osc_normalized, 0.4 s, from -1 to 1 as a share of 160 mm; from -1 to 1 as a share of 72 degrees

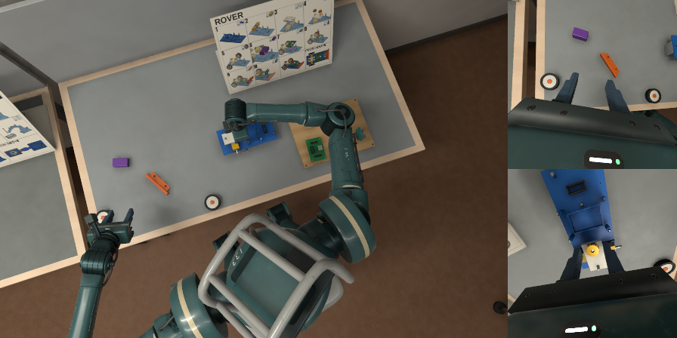R 472 -122 896, -1 0 -100, -97 23 1, 39. L 402 332 973, 56 -25 -79, -41 -91 0, 50. Base. Camera 167 -7 2008, 15 -9 -99, -49 -87 0

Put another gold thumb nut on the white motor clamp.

[-0.083, -0.228, 0.035, 0.002, 0.002, 0.314, 0.17, 0.000, 0.000, 0.000, 0.000, 0.000, 0.000, 0.09, 0.000, 0.000, 0.000]
